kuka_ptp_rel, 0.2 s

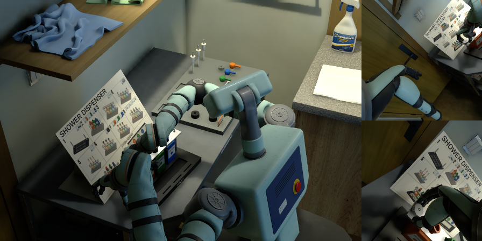R joints 110 22 -70 100 103 -122 140, 473 101 122, 0 0 -100, 100 1 0, 31, tips 9 18 104, 20 61 105, 5 62 105. L joints 130 131 -62 128 156 -120 72, 302 383 315, 0 0 -100, -100 0 0, 81, tips 13 10 103, 18 -89 104, 3 -90 105. Torso joints 159. Base. Camera -396 1083 1329, 44 -65 -61, -84 -55 -2

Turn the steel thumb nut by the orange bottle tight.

R: GRIP(30.5)
R: SET_thumb({thumb_x 1.4, thumb_y -0.2, thumb_z 0.0})
R: SET_middle({middle_x 0.0, middle_y -1.1, middle_z 0.0})
